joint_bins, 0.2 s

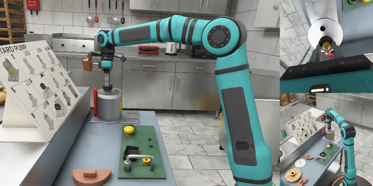R joints 60 14 85 0 81 -40, 430 -647 195, 0 0 -100, 34 94 0, 38. Camera 666 336 469, -38 -87 -31, -92 38 5

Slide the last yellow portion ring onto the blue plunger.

128 127 125 128 131 128 88
